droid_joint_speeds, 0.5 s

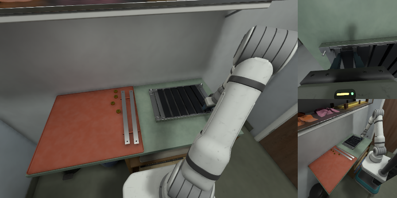R joints 45 33 115 34 22 -74, 464 -337 861, 30 -1 -95, 3 100 0, 38. Torso joints 488. Base. Camera 3 135 1519, 67 -13 -73, -19 -98 0

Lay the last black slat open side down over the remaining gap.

[0.00, 0.03, 0.00, 0.04, -0.02, -0.04, 0.75, 0.000, 0.000, 0.000, 0.000]
